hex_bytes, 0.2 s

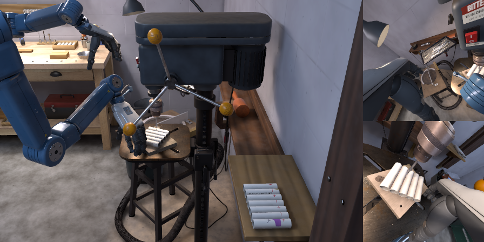R -237 905 1439, -14 99 -2, 76 10 -64, 129, tips 21 -8 176, 29 142 178, 6 141 178, -18 142 173, -38 137 151. L -361 593 1658, 0 100 0, -70 0 -71, 136, tips 21 16 175, 30 -149 177, 6 -149 178, -18 -150 173, -40 -147 146. Camera 934, 0 48 88, 100 1 0

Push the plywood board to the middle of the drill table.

8D57F97E98008007FF0EF8008008008008008008008008008008008008008008007F58018008008007FF000800800800800800800800800800800800800800800800
